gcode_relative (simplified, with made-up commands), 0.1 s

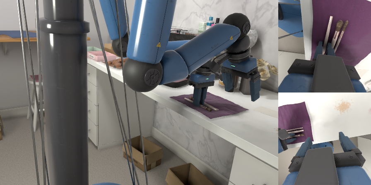R 398 -224 884, 38 0 -93, 0 -100 0, 94. L 420 -23 769, -1 0 -100, 100 1 -1, 17. Base. Camera -302 -709 1126, 50 80 -32, 86 -51 6

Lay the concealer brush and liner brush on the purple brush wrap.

T2 G91 G1 X0.0 Y-0.5 Z5.3 A0.0 B-0.5 C0.0 S17.2
